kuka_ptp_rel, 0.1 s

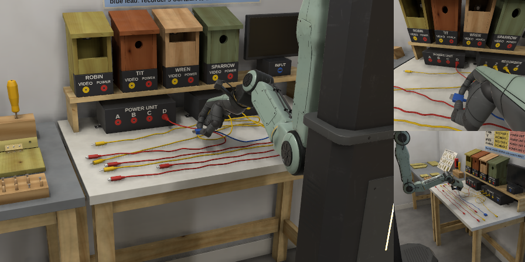R joints 9 -4 111 26 -68 11, 568 59 56, 9 51 -85, 98 -17 0, 7, tips 22 37 128, 24 73 130, 8 54 76, -14 51 68. Torso joints 673. Base. Camera -778 624 630, 86 -35 -36, -38 -93 1

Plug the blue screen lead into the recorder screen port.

PTP_REL {A1 -0.28, A2 -0.17, A3 0.76, A4 -0.94, A5 0.00, A6 1.47}
GRIP(0.0)
SET_thumb({thumb_x 0.4, thumb_y 2.6, thumb_z -1.1})
SET_index({index_x 0.6, index_y -2.3, index_z -0.9})
